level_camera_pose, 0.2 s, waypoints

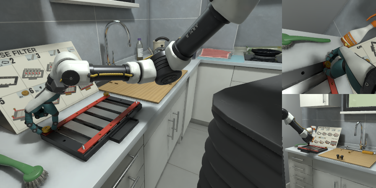R -320 315 425, 0 100 1, -95 0 -30, 27, tips 15 26 124, 23 68 125, 6 68 125, -10 40 64, -21 39 59. Base. Camera 359, -1 43 91, 100 2 0
R420579356500600501405500470027t500500500i500500500m500500500r500500500l500500500 B500500500

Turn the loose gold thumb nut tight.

R420578356500600500425500434027i501500500r500500501l501500500
